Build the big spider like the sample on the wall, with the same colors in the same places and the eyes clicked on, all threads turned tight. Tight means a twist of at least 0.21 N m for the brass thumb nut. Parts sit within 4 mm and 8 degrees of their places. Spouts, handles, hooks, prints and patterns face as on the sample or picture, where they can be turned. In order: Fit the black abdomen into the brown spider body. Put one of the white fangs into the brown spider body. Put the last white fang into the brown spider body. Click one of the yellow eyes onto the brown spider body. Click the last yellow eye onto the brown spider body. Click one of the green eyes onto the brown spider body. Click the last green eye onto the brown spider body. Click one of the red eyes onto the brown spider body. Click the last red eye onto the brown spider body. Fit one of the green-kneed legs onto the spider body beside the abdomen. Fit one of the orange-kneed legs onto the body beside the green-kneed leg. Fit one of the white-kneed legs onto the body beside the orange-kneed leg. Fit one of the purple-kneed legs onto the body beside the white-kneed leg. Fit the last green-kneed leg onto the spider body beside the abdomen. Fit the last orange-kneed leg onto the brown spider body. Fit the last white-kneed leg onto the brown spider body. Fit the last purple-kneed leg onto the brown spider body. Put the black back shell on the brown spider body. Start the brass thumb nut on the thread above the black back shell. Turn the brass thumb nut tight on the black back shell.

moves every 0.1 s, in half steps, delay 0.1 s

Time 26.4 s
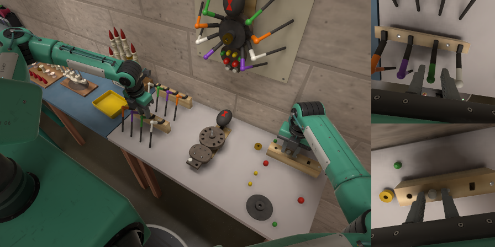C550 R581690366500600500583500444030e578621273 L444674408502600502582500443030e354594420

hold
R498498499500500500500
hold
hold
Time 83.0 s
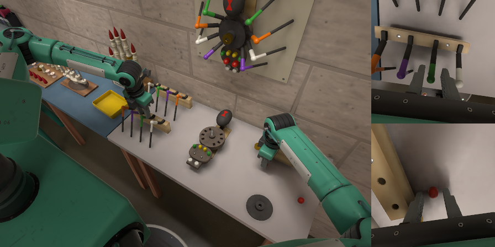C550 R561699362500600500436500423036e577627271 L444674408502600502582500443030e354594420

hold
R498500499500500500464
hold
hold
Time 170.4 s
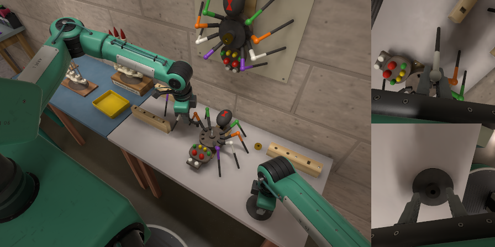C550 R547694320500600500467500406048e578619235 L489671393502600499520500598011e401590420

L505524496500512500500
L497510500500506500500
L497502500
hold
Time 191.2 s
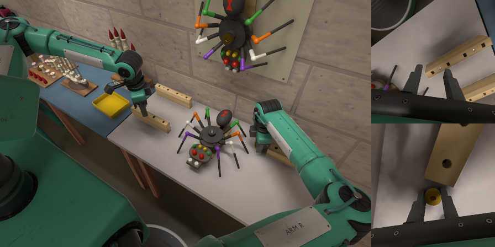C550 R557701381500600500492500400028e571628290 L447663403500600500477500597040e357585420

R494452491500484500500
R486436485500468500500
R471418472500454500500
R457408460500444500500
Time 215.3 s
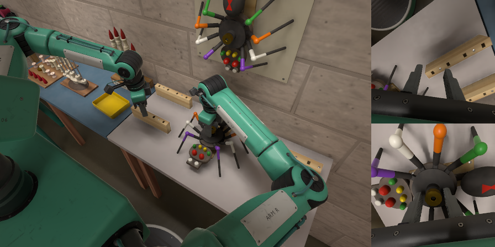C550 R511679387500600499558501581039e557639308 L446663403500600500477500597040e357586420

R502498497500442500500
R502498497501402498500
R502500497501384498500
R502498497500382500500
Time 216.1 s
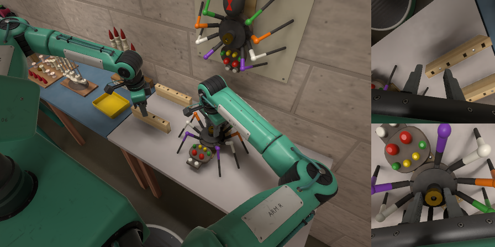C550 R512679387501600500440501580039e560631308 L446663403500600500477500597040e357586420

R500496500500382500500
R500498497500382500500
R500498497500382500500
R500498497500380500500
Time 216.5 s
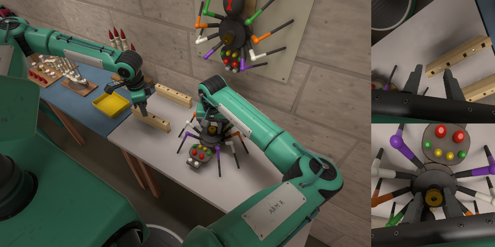C550 R512679387501600500400501506039e561627308 L446663403500600500477500597040e357586420

R500498500500380500500
R501498498500380500500
R500498497500382500500
R500498497500382500500
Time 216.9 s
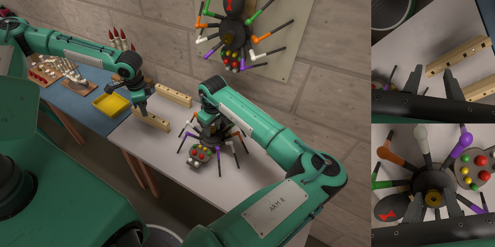C550 R512679387500600500432501426039e562624308 L446663403500600500477500597040e357586420

R500498497500382500500
R500498497500382500500
R500498497500380500500
R501498498500380500500
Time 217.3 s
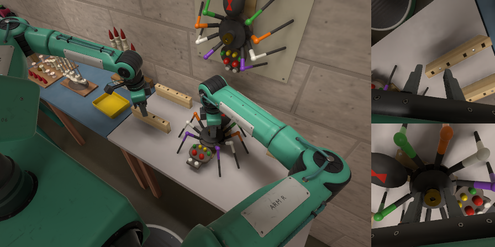C550 R511679387500600500512500401039e563621308 L446663403500600500477500597040e357586420

R501498498500382500500
R500498497500382500500
R500498497500382500500
R500498497500380500500
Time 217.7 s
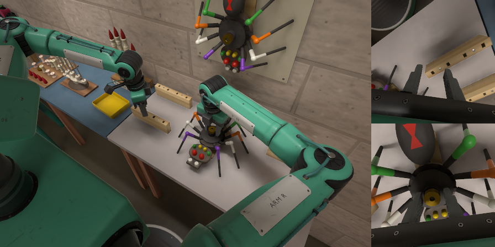C550 R512679387499600500584500446039e563618309 L446663403500600500477500597040e357586420

R498498499501380498500
R498498499501396498500
R500498497500440500500
hold
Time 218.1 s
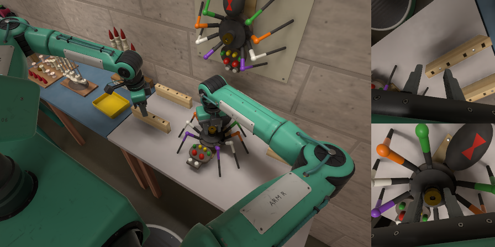C550 R511679387500600500596500527039e563616309 L446663403500600500477500597040e357586420

R501498498500498500500
hold
hold
R500498497500500500461
hold
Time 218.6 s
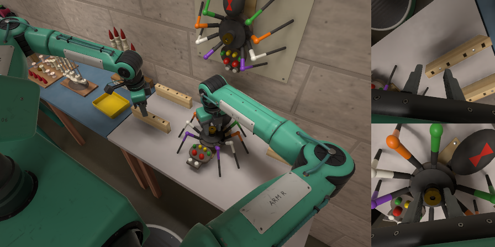C550 R512679387500600500593500535039e563616309 L446663403500600500477500597040e357586420

hold
hold
R501500498500514500500
R501500498500558500500
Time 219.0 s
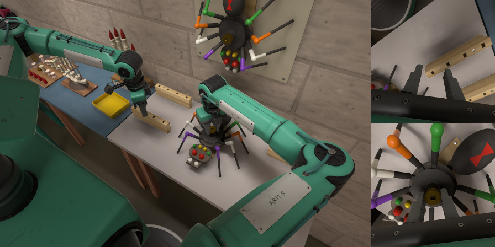C550 R511679387500600500593501536028e563616309 L446663403500600500477500597040e357586420

R501500498500600500500
R501500498500616500500
R501500498500620500500
R501500498500620500500
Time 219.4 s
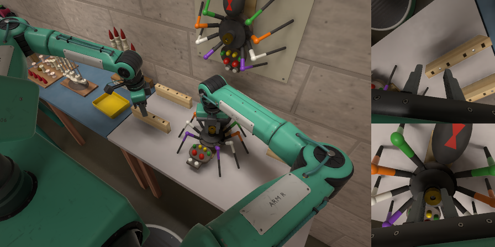C550 R511679387500600500597500476028e563618309 L446663403500600500477500597040e357586420

R503500500500620500500
R504500498500620500500
R504500498500620500500
R504500498501620498500
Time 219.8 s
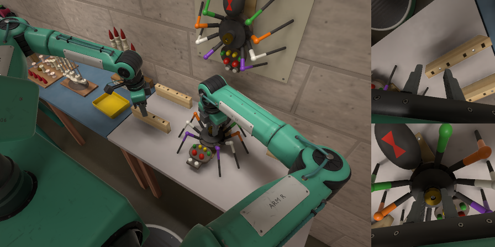C550 R511679387499600500544500410028e562620309 L446663403500600500477500597040e357586420

R504500498501620498500
R502500497500620500500
R501500496502620501500
R501500498502620501500e498510499
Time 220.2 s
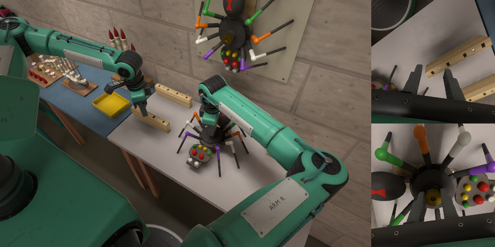C550 R511679387500600500459500409027e562623308 L446663403500600500477500597040e357586420

R501500498502618501500
R501500498503618500500
R502500497501620498500
R502500497501620498500
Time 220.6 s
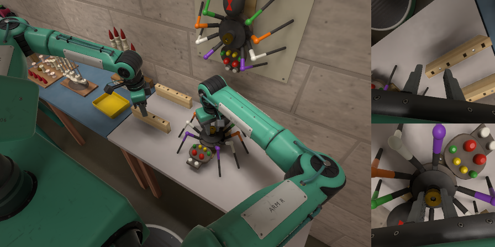C550 R511679387500600500404500473027e562626308 L446663403500600500477500597040e357585420

R502500497501608498500
R502500497501580498500
R502500497501554498500
R504500498501542498500
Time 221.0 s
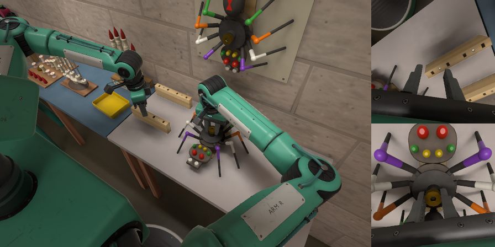C550 R511679387500600500412500547027e561629308 L446663403500600500477500597040e357585420

R504500498501538498500
R504500498501538498500
R504500498501550498500
R504500498501578498500
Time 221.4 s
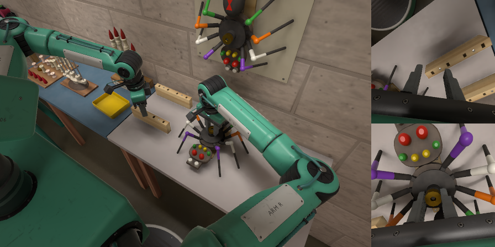C550 R511679387500600500429500571027e560631308 L446663403500600500477500597040e357585420

R502500497500606500500
R502500497500616500500
R503500495500608500500
R503500495500580500500
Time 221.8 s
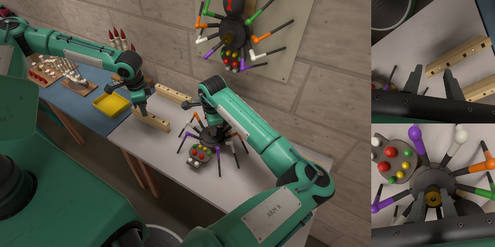C550 R511679387500600500491500600027e559634308 L446663403500600500477500597040e357586420

R503500495500554500500
R503500495500542500500
R503500495500540500500
R503500495500540500500
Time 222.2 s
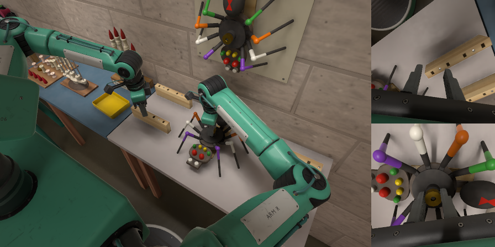C550 R511679387500600500538500593027e558637308 L446663403500600500477500597040e357585420

R503500495500534500500
R503500495500520500500
hold
hold
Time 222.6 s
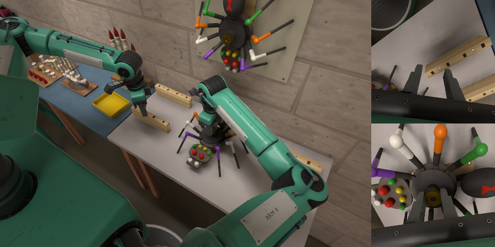C550 R511679387500600499558501581027e558639308 L446663403500600500477500597040e357585420

R500498497500500500500
hold
hold
hold
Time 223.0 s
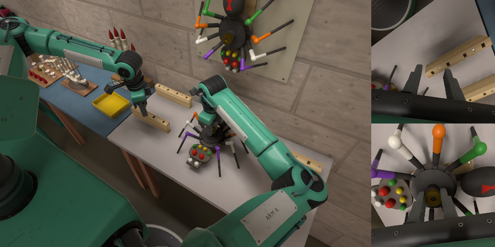C550 R511679387500600499559501581027e557639308 L447663403500600500478500597040e358585420

hold
R500498497500500500500
hold
hold
hold
R500498497500500500512
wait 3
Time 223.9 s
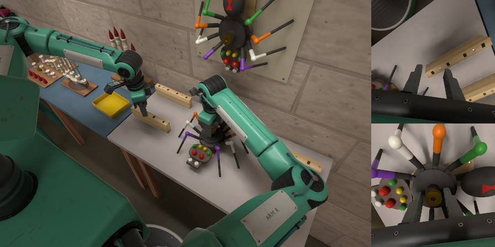C550 R511679387500600499559501581039e557639308 L446663403500600500477500597040e357585420

R501498498501482498500
R502498497501438498500
R503500495500400500500
R503500495500386500500
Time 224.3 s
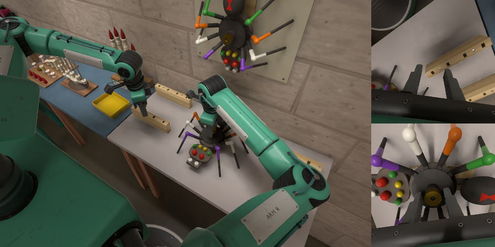C550 R511679387500600500533500594039e558637308 L446663403500600500477500597040e357585420

R502498497500386500500
R500498497500386500500
R498498499500384500500
R498498499500384500500
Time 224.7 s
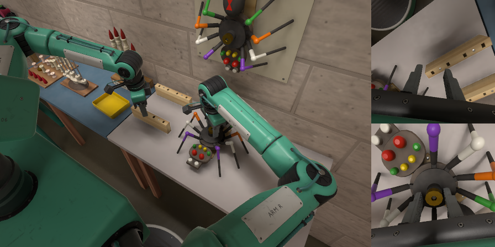C550 R512679387501600500451500587039e560633308 L446663403500600500477500597040e357585420

R500498497500386500500
R501496498501386498500
R501498498500384500500
R500498497500386500500
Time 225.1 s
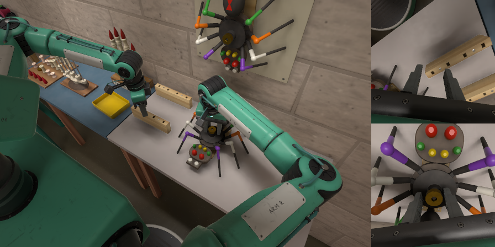C550 R512679387501600500402501521039e561628308 L446663403500600500477500597040e357585420

R500498497500386500500
R500498497500386500500
R501498498500386500500
R501498498500384500500
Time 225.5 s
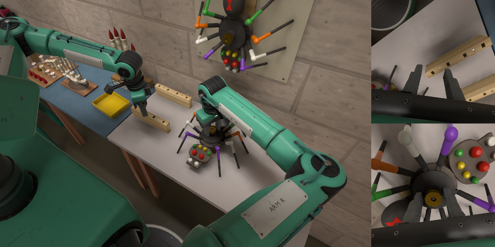C550 R512679387501600500419501441039e562625308 L446663403500600500477500597040e357585420

R500498497500384500500
R498498499500386500500
R498498499500386500500
R500498497500384500500
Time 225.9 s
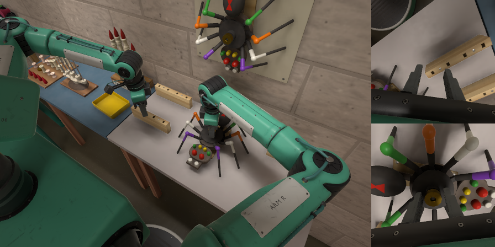C550 R512679387500600501491501400039e563622308 L446663403500600500477500597040e357585420

R500498497500402500500
R500498497500446500500
hold
hold
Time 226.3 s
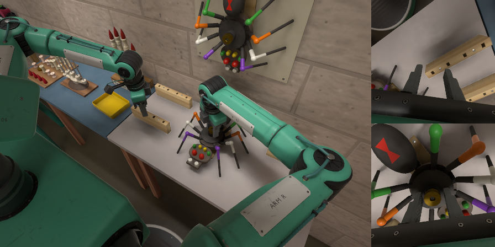C550 R511679387500600500545501411039e563620308 L446663403500600500477500597040e357585420

R501498498500500500461
hold
hold
hold
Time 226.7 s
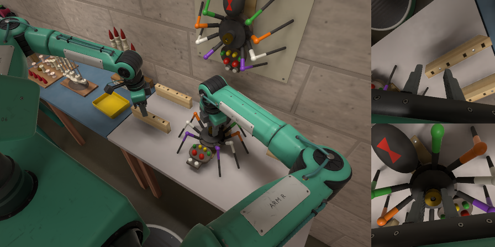C550 R511679387500600501545501411029e563620309 L446663403500600500477500597040e357585420

R501498496500504500500
R501498496500538500500
R501498496500584500500
R501498496500610500500
R501498496500616500500
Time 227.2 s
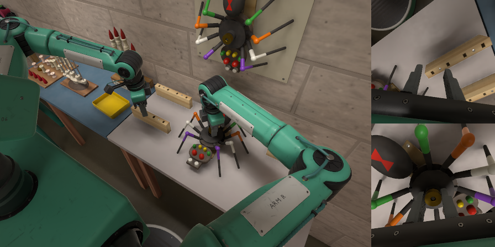C550 R511679387500600501518501402029e563621308 L446663403500600500477500597040e357585420

R501498496500614500500
R501498496500614500500
R502498497502616501500
R501498498502618501500
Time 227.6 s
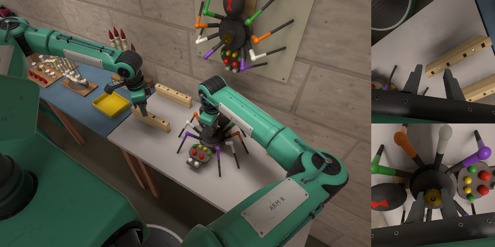C550 R511679387500600500439501421029e562624308 L446663403500600500477500597040e357585420

R502498497500618500500
R502498497500616500500
R502498497500614500500
R502498497500616500500
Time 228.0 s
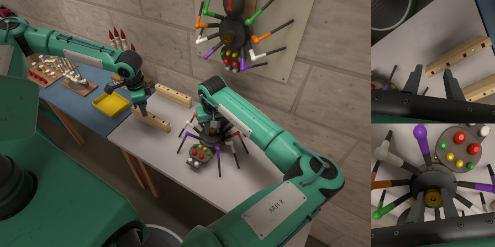C550 R511679387501600500400501494029e561627308 L446663403500600500477500597040e357585420

R502498497500614500500
R502498497502614501500
R502498497502616501500
R502498497500616500500
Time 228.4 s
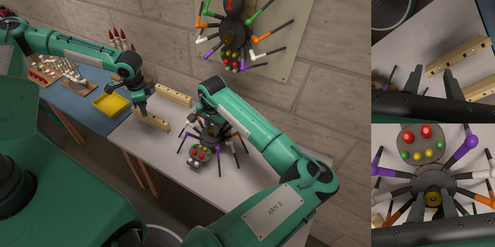C550 R511679387501600500430501571029e560631308 L446663403500600500477500597040e357585420

R502498497500616500500
R502498497500612500500
R503498495500590500500
R500498497500486500500
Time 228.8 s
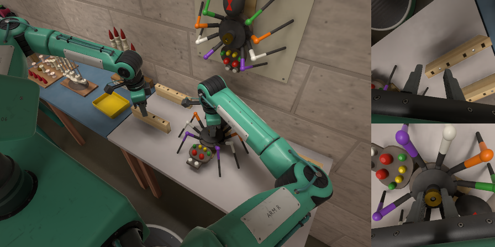C550 R511679387501600500506500600029e559636308 L446663403500600500477500597040e357585420

hold
hold
hold
hold
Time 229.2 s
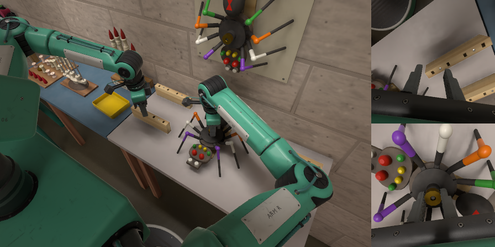C550 R511679387501600500500500600027e559635308 L447663403500600500478500597040e358585420

R498498496500516500500
R498498496500530500500
R498498496500524500500
hold
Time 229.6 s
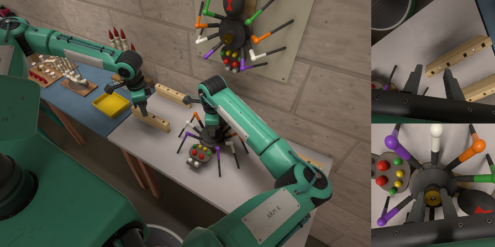C550 R511679387501600500513500599027e559636308 L447663403500600500477500597040e357585420

hold
R497498498500518500500
R495498497500532500500
R497498498500524500500
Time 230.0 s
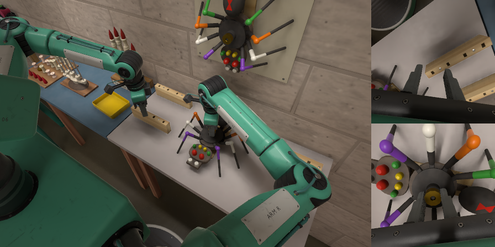C550 R511679387500600500523500597027e558637308 L447663403500600500477500597040e357585420

hold
hold
R497498498500516500500
R497498498500530500500
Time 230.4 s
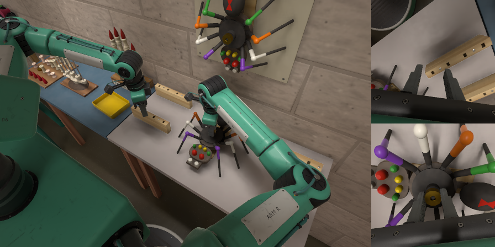C550 R511679387501600500530500595027e558637308 L447663403500600500477500597040e357585420

R497498498500524500500
hold
hold
R500498497500500500500
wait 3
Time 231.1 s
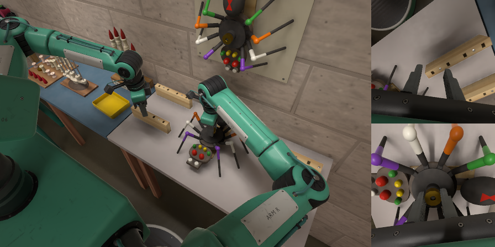C550 R511679387501600500541500591027e558638308 L446663403500600500477500597040e357585420

hold
hold
hold
hold
R500498497500500500515
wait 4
R500490497500502500500
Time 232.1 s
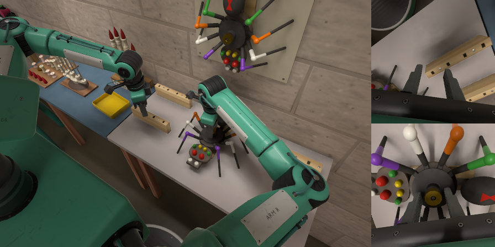C550 R511679387501600499541500591042e558638308 L446663403500600500477500597040e357585420

R498474496
R501462491
R510456483
R530460458e534468466
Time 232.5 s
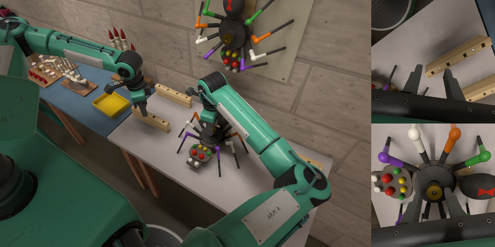C550 R512674386501600499542500591042e558636308 L446663403500600500477500597040e357585420

R553470429502502501497e555458433
R567476410
R572478399
R571480396
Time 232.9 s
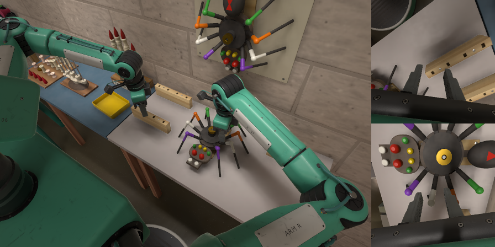C550 R523667371501600501543499590039e568630295 L447663403500600500477500597040e357586420

R571484396
R570486398
R572486399
R563486408
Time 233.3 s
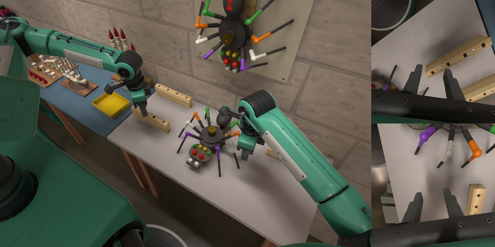C550 R538664349500600501543499590039e577627269 L447663403500600500477500597040e357586420

R554488421
R539492442
R524494463
R511496481
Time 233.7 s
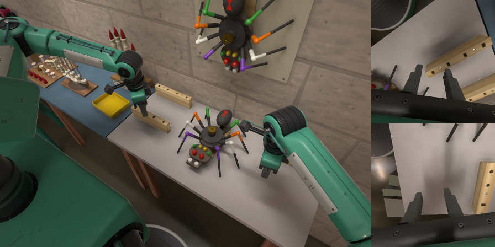C550 R549662334500600500543500590039e579623248 L447663403500600500477500597040e357586420

hold
hold
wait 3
R497498500
hold
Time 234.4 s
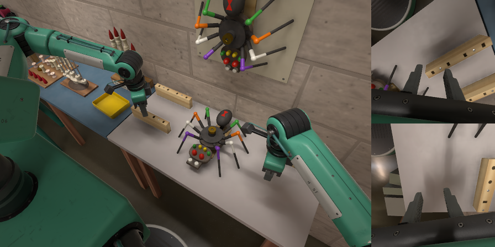C550 R550662333500600500543500590039e579622245 L447663403500600500477500597040e358586420

hold
hold
hold
hold
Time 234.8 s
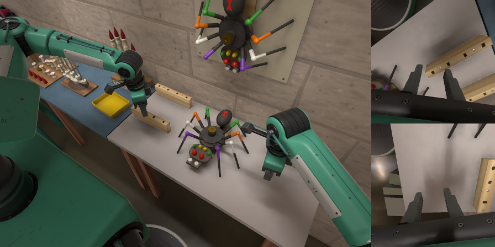C550 R550662333500600500543500590039e579622246 L447663403500600500477500597040e358586420

hold
hold
hold
hold
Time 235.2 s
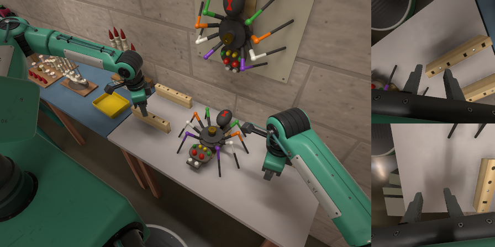C550 R550662333500600500543500590039e579622246 L447663403500600500477500597040e358586420

done
